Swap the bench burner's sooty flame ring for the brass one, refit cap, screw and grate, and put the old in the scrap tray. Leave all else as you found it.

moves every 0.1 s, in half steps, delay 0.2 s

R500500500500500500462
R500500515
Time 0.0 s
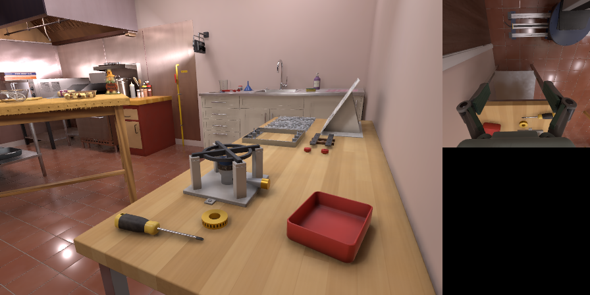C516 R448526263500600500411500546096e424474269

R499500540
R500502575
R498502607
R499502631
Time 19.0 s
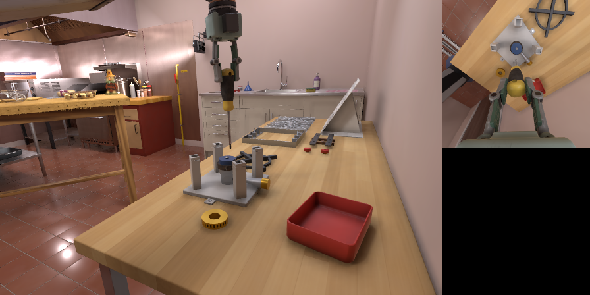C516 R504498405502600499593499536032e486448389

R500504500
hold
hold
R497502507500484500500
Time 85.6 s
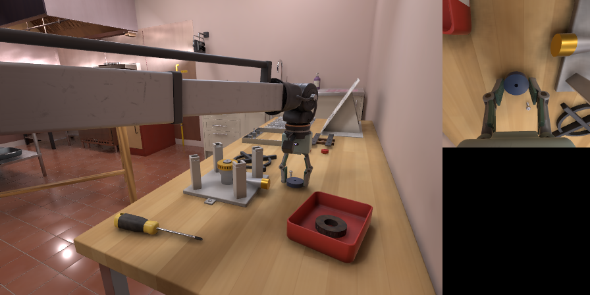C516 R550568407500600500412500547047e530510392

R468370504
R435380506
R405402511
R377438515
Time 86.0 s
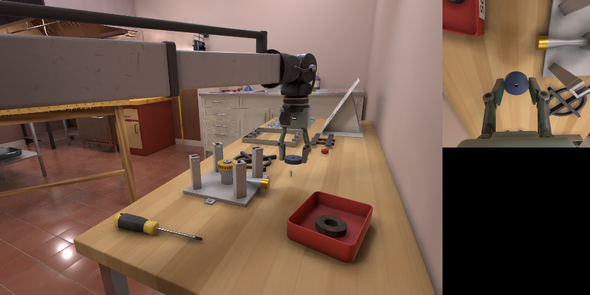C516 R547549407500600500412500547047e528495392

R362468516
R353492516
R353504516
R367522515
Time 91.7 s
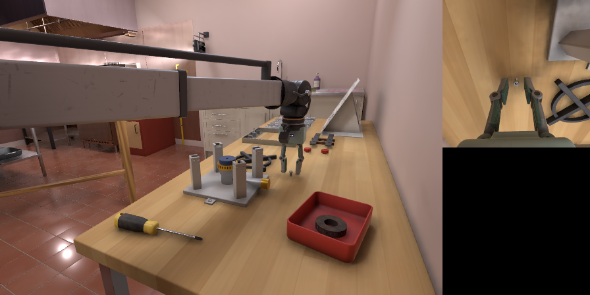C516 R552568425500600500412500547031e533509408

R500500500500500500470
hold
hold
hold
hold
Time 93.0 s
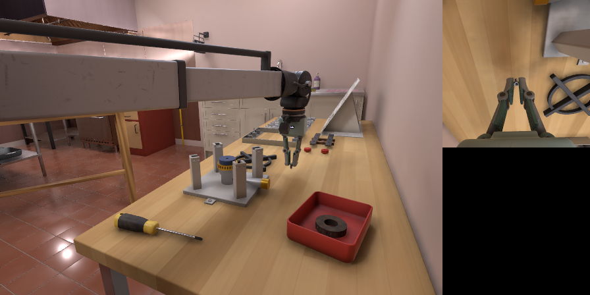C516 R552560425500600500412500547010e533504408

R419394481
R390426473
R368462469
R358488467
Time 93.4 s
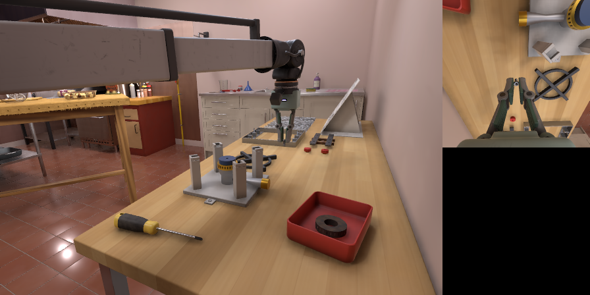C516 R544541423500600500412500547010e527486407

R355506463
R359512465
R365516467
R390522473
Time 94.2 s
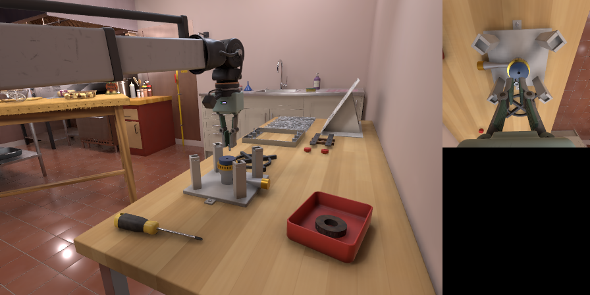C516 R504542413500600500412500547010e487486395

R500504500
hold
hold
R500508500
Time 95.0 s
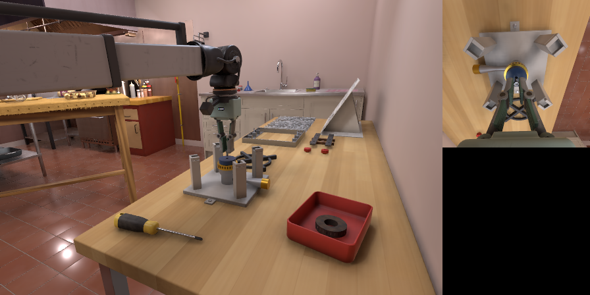C516 R503546413500600500412500547010e485489395

R500518500
R500512500
hold
hold
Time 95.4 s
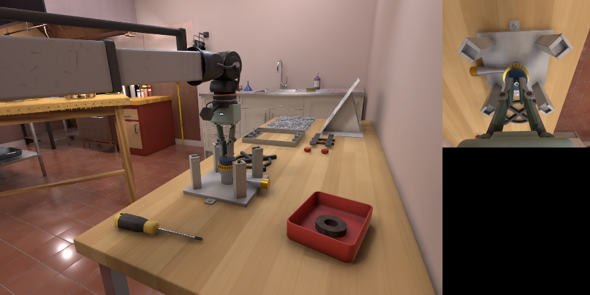C516 R502549413500600500412500547010e485492394

R500502500
hold
hold
R500500500500500500540
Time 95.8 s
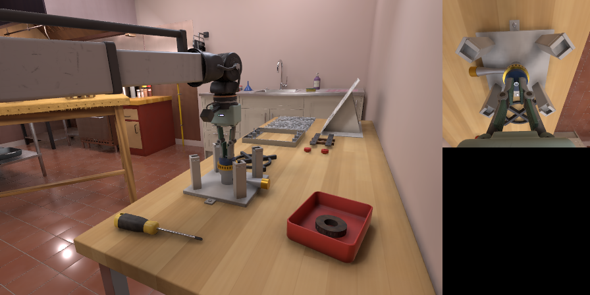C516 R503549413500600500412500547009e485492394

R500500500500500500540
R500500500500500500540
R500500500500500500530
hold
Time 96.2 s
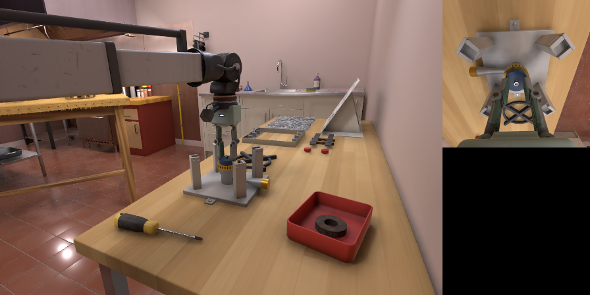C516 R503549413500600500412500547041e485493394

hold
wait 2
R500490500
R500472500
R494444498499496497500
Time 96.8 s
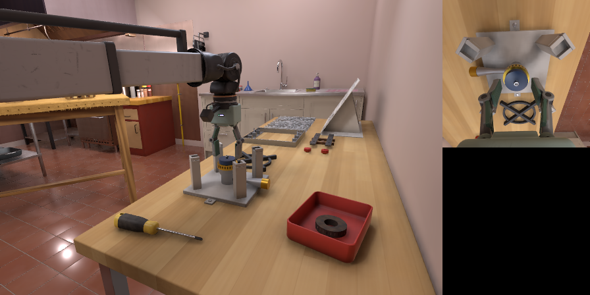C516 R503549413500600500412500547058e485493394

R486412492497490492500
R466410478490476481500
R440434461482458465500
R418474446473442455500
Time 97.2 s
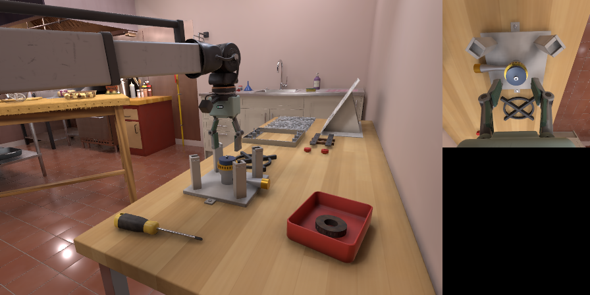C516 R502542412501600500411501545058e484486394

R406508439464432449500
R403530435458430449500
R402542437454432449500
R402546437448436451500
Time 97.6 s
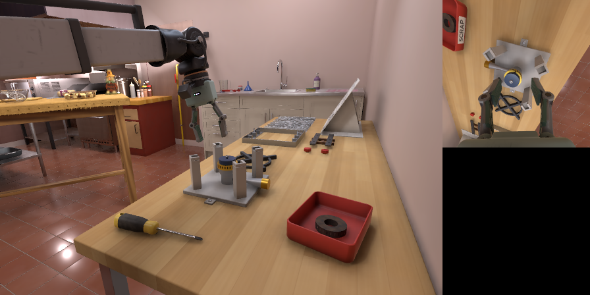C516 R490535405524597491405526518058e461482391

R402546437441440453500
R401546436436444455500
R401544436431446457500
R401544436428452458500
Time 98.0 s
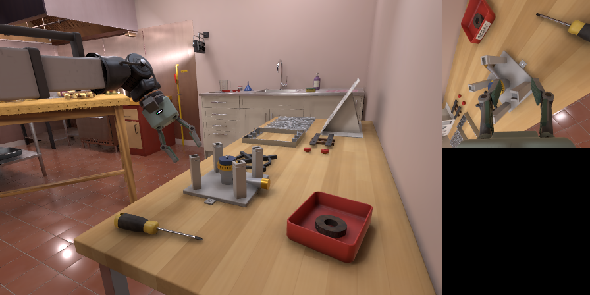C516 R474542395555581480418550472058e431496384

R401544436423456460500
R400544438421464462500
R400544438418470463500
R401542441418476463500
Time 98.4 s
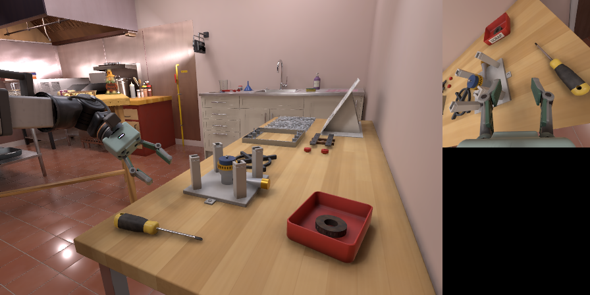C516 R458550384579555472444547432058e405514377

R405540442419482465500
R421540451431488472500
R443540464450494480500
R468536478470498488500
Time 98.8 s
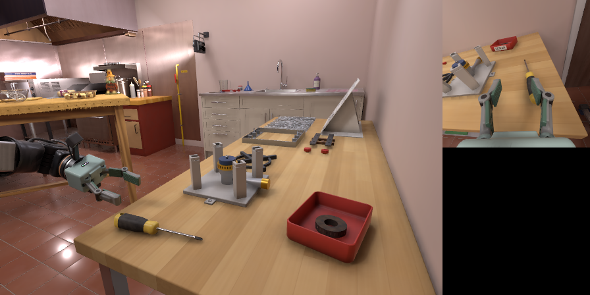C516 R442557374592522468464518409058e385535370

hold
R495512496
hold
hold
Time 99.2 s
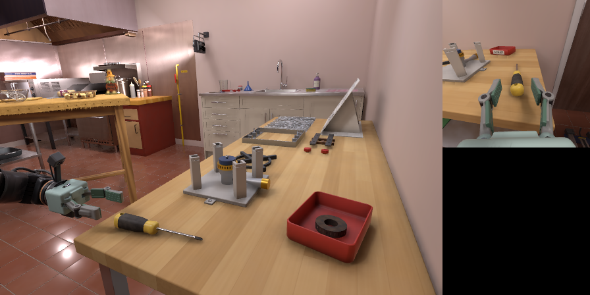C516 R434563370595506468468500405058e378548366

hold
R510512497
R522526494
R537538489
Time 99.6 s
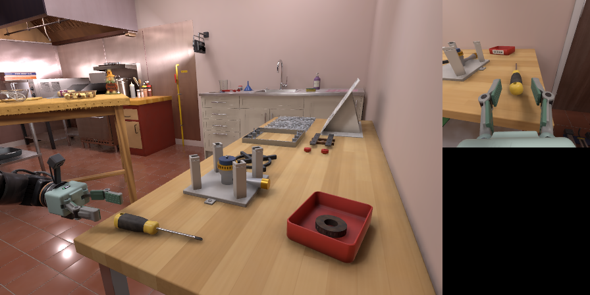C516 R434563369594505467467500405058e377548366

R545544486
R542536487
R535524488
hold
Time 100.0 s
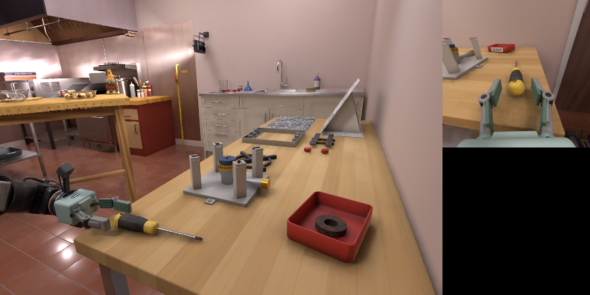C516 R440569368594505467467500406058e381552365

R510504496
hold
hold
hold
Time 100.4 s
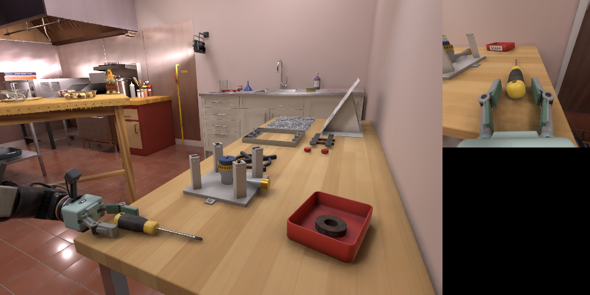C516 R443571366594506467467500406058e385555364

R500500500500500500460
R500500500500500500460
R500500500500500500460
R500500500500500500460
R500500500500500500466
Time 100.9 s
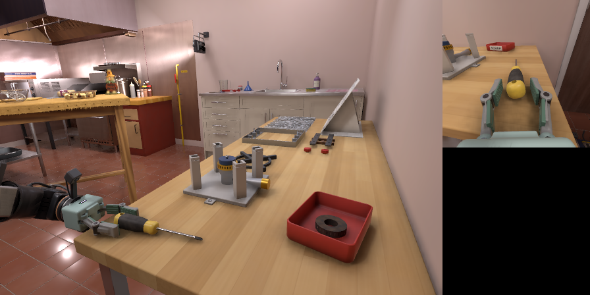C516 R443571366594506467467500405045e385555364

hold
R500496500
R499482502
R499460504499500502500
R503426510501500507500
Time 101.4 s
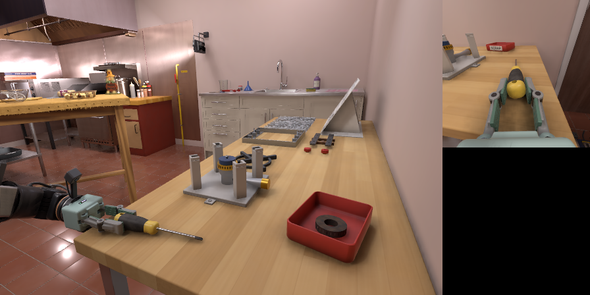C516 R443571366594506467467500405033e385555364

R512398518503500514500
R530386533508500527500
R548388547510498539500
R565394558515498549500
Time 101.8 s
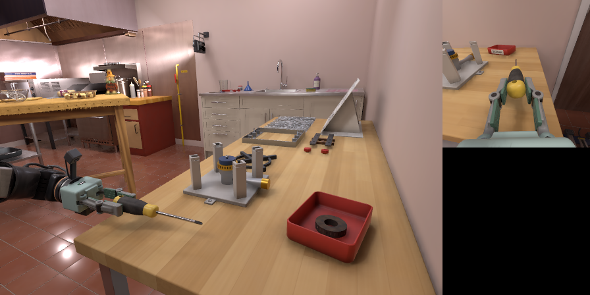C516 R444559368594512467467499406033e386544365

R575398567516498556500
R581400571519498559500
R585398577520496564500
R588396581521496567500
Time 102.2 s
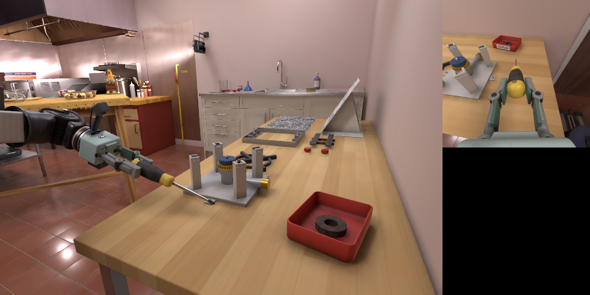C516 R455542378586541469467498406033e396518371

R590392582522496567500
R592392582522496567500
R590390582522496569500
R589390583522496569500
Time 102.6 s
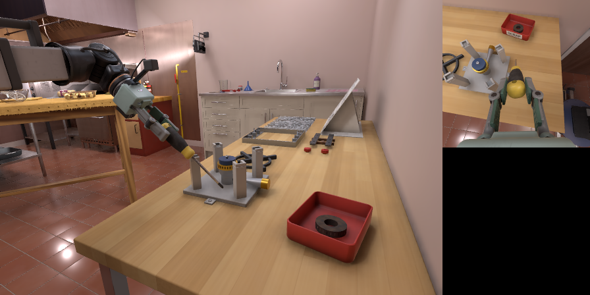C516 R469525391564573477469497405033e418488380

R589390583524496570500
R588396581524496568500
R585408577523496565500
R571442565519496555500
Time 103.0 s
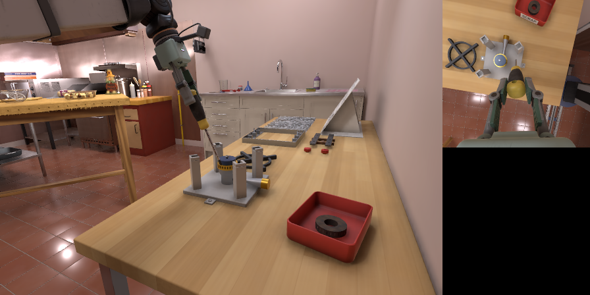C516 R484507404530595489472497404033e448462390

R547490545513496538500
R523520522507498520500
hold
hold
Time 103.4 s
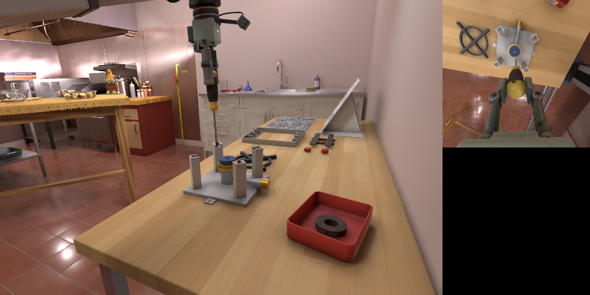C516 R495499414502600499475499403033e476448396

R500504500
hold
hold
R507502499500494500500
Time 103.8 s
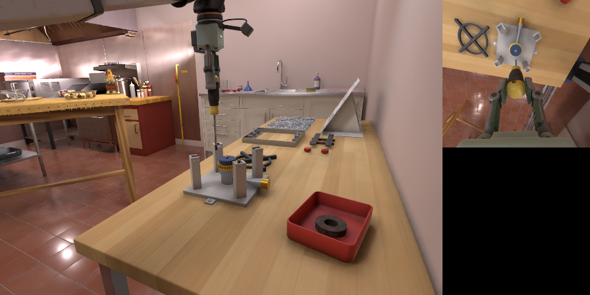C516 R495502415500600500475500403033e479451397

R517504496500486500500
R529506492500474500500
R536508491500466500500
R534508490500466500500
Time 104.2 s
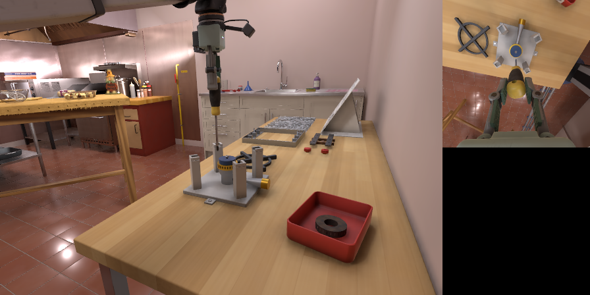C516 R497502414500600500479500402033e480451396

R529508492500472500500
R519508495500482500500
R510510497
R503510499
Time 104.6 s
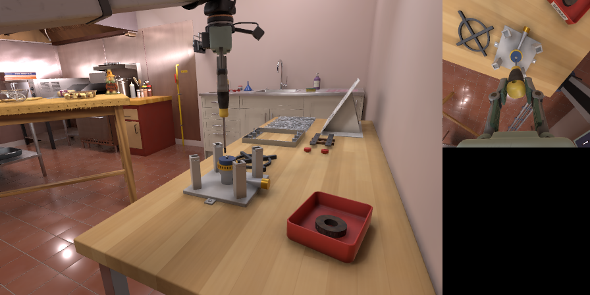C516 R502503413500600500497500400033e485452395

R500510500
R500508500500504500500
R500508500500510500500
R500508500500516500500
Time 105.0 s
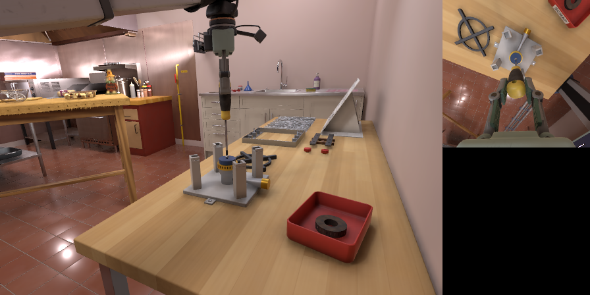C516 R503505413500600500499500400033e486453395

R500506500500520500500
R500504500500516500500
R500506500500510500500
hold
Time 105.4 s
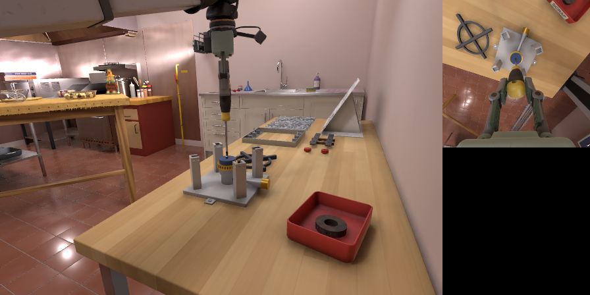C516 R503506413500600500491500400033e486454395

hold
hold
R499506502500548500500
R499506502500594500500
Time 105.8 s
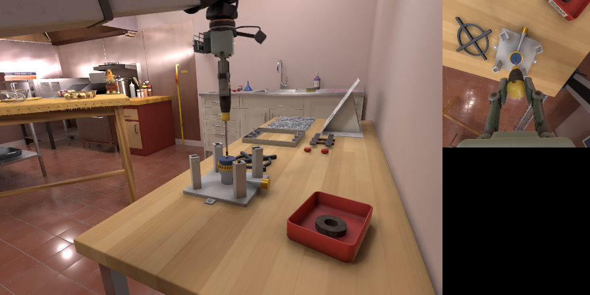C516 R503506412500600500488500401033e486454395

R499506502500630500500
R499506502500644500500
R499506502500650500500
R499506502500652500500
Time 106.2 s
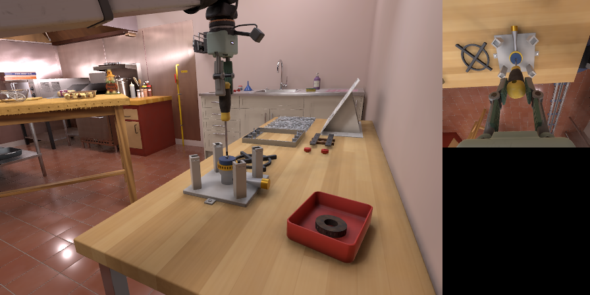C516 R502506413500600500443500418033e486454395

R499506502500652500500
R499506502500652500500
R501506503500650500500
R501506503500650500500
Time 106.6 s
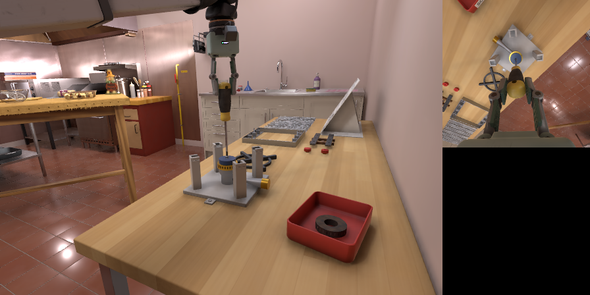C516 R502506413500600500401500489033e486454395

R501506503500652500500
R501506503500652500500
R502506501500652500500
R502506501500652500500
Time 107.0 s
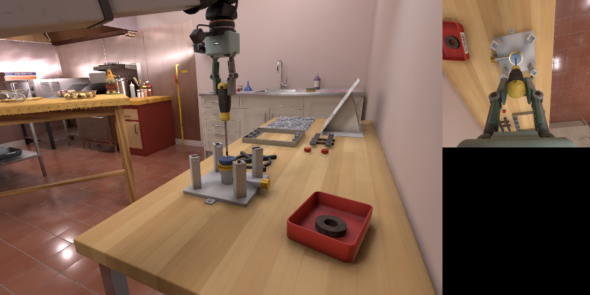C516 R502506413500600500425500566033e486454395

R502506501500652500500
R502506501500652500500
R502506501500650500500
R502506501500650500500
